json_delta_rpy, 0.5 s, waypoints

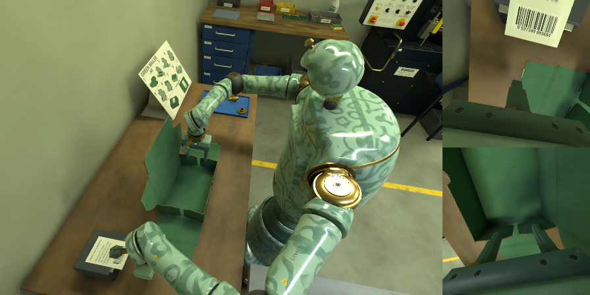R 494 -20 888, 0 -1 -100, 100 0 0, 65. L 527 401 859, 7 -1 -100, -2 -100 1, 0. Base. Camera 345 560 1609, 6 -67 -74, -98 -16 7

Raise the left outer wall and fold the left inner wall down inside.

{"right": {"position": {"x": -1.7, "y": -0.1, "z": -10.1}, "rotation": {"roll": 0.2, "pitch": 0.2, "yaw": -0.1}, "grip": 0.60}, "left": {"position": {"x": 6.5, "y": 2.0, "z": -48.3}, "rotation": {"roll": 0.3, "pitch": -0.6, "yaw": -0.5}}}
